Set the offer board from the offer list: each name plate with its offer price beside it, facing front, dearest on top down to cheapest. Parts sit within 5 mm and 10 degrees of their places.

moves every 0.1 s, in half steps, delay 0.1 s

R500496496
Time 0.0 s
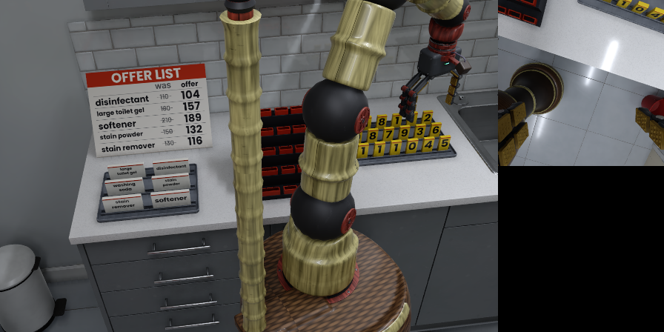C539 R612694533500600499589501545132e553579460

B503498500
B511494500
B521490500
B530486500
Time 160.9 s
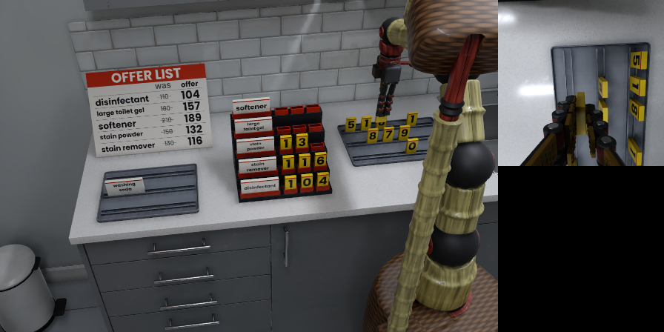C539 R602742609501600500489500599011e613645508

R408472442
R408468444
R407468446
R405470451
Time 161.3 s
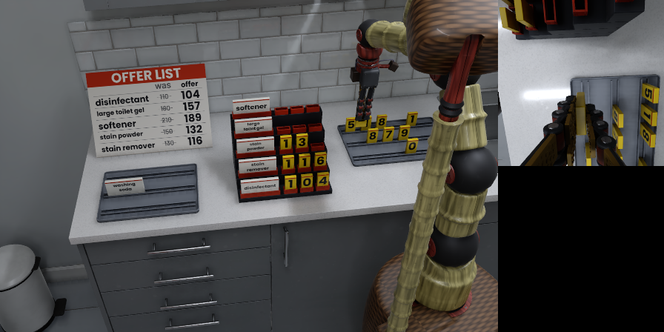C539 R583736598501600501489499599011e609642499

R403478455
R404488459
R412500466
R425510475
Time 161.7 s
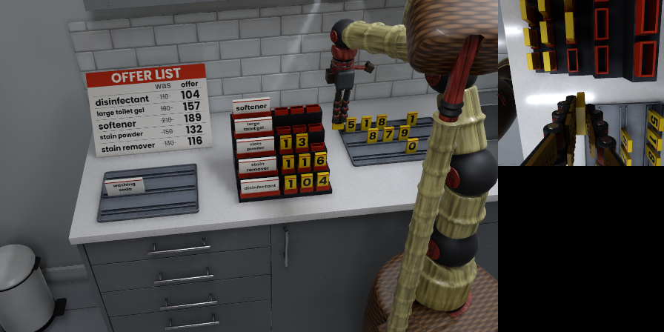C539 R562732588501600501489500599011e605641494

R446522485
R465528493
R484526497
R496516498
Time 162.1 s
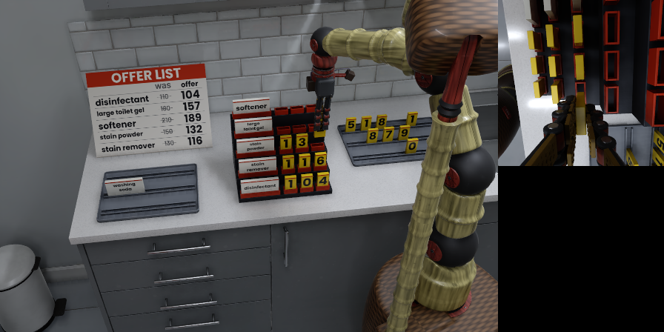C539 R549737584501600500489500599011e601642496

R502506498
hold
hold
hold
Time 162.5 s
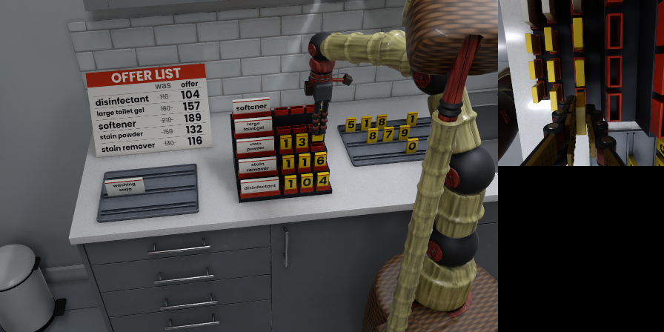C539 R548739584501600500489500599011e600643497

hold
hold
R506498501
R508498501
hold
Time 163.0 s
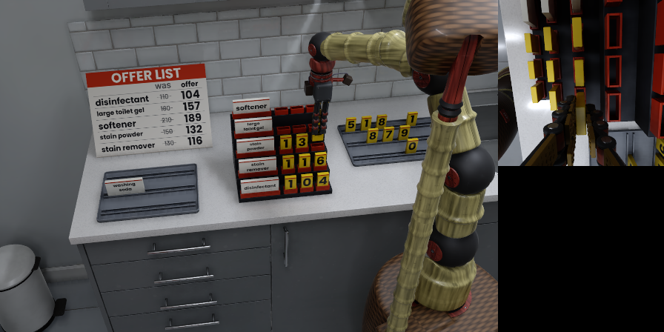C539 R549740585501600500489500599011e600643497

R504496500
hold
hold
R502506498
R502516498
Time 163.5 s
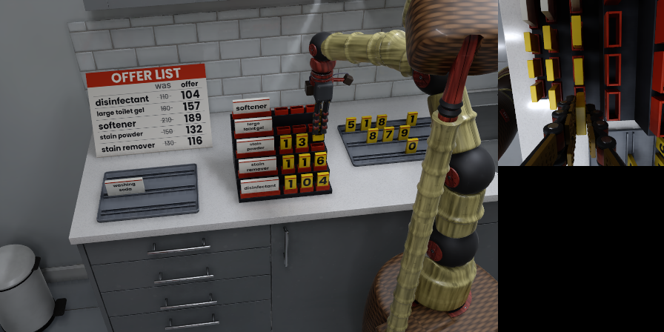C539 R549740585501600500489500599011e600643497

R502520498
R502520498
R504520498
R504520498
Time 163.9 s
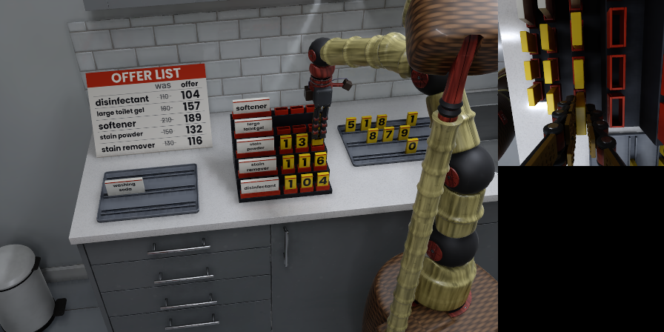C539 R549745585501600500489500599011e600644498

R504518500
R502514500
R502506500
hold
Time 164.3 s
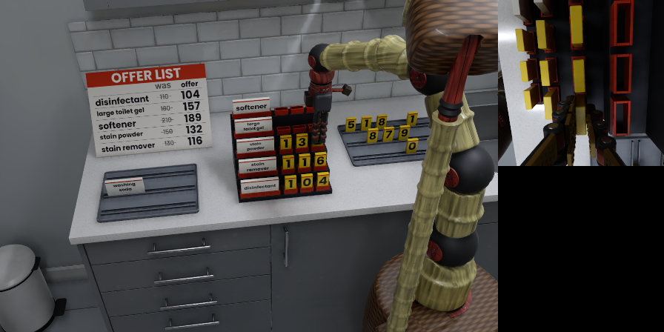C539 R549749585501600500489500599011e599644499

Re497494506
hold
hold
R504498500500498500515
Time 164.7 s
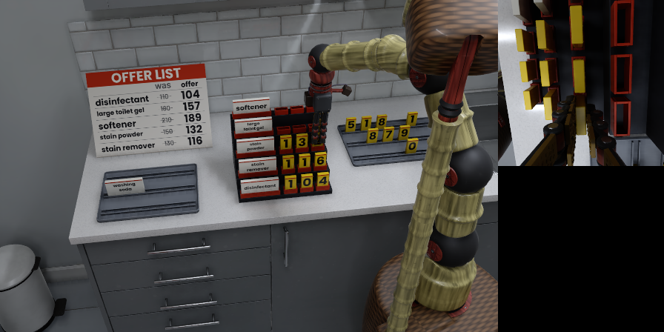C539 R549749584501600500489500599011e599644499

hold
hold
hold
hold
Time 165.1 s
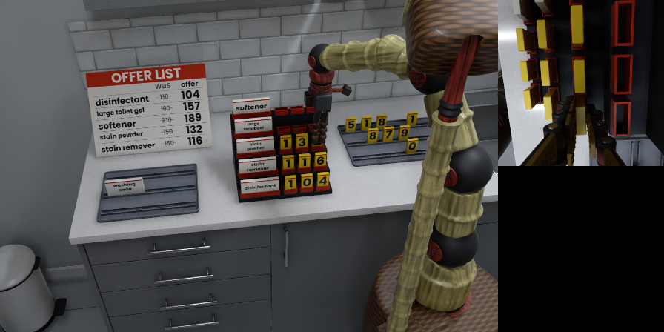C539 R549749585501600500488500599011e599644499

hold
hold
hold
R502496498
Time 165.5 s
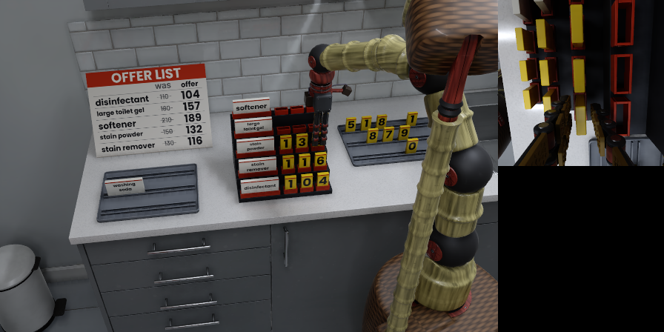C539 R549749585501600500488500599026e599644499

R502488498
R504476500
R504454500
R510438501
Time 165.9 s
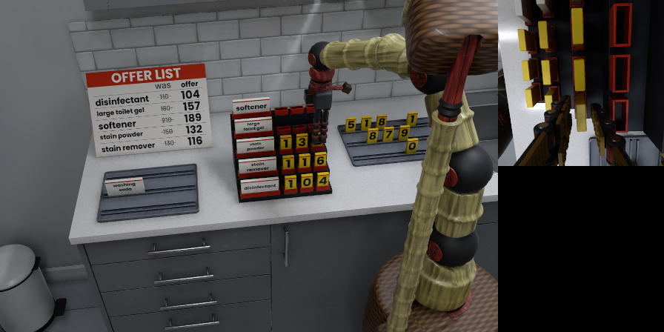C539 R549746585501600500488500599026e599644498

R529428509
R553432525
R571456546
R578488563
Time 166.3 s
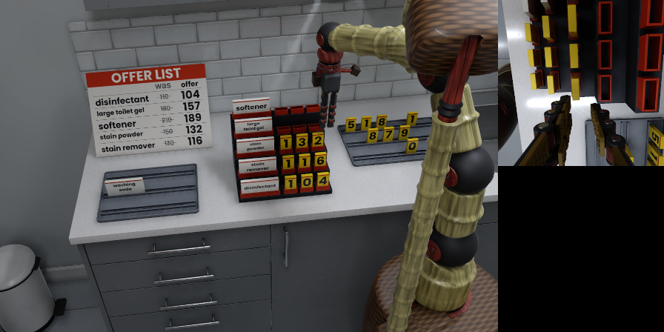C539 R556732588500600500488500599026e602641496

R577516573
R571530578
R569534578
R567532578
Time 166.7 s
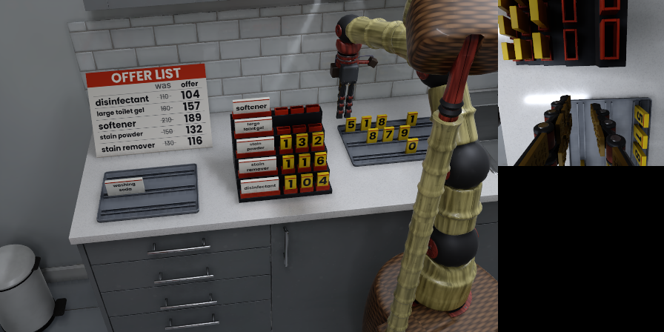C539 R571736604500600499488501599026e604644505

R567530578
R566530580502502500500
R564532582
R562534583
